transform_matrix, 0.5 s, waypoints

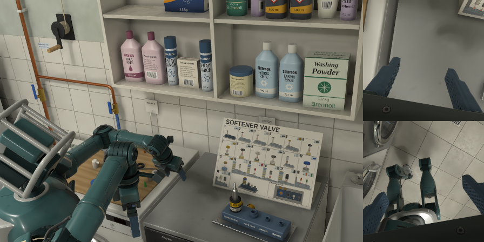R 311 -165 345, 0 0 -100, 0 -100 0, 110. L 499 308 137, 29 30 -91, 73 -69 1, 68. Base. Camera 322 -1096 1092, 14 88 -45, 98 -20 -9
right matrix: 1.000 0.000 0.000 0.311 0.000 -1.000 0.002 -0.165 0.000 -0.002 -1.000 0.345; gripper: 0.110
left matrix: 0.622 0.726 0.293 0.499 0.661 -0.687 0.302 0.308 0.420 0.006 -0.907 0.137; gripper: 0.068
base: 0.000 0.000 0.000

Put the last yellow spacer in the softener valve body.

right matrix: 1.000 0.001 0.001 0.311 0.001 -1.000 0.001 -0.165 0.001 -0.001 -1.000 0.345
left matrix: 0.183 0.981 0.069 0.334 0.920 -0.196 0.340 0.423 0.347 0.001 -0.938 0.097
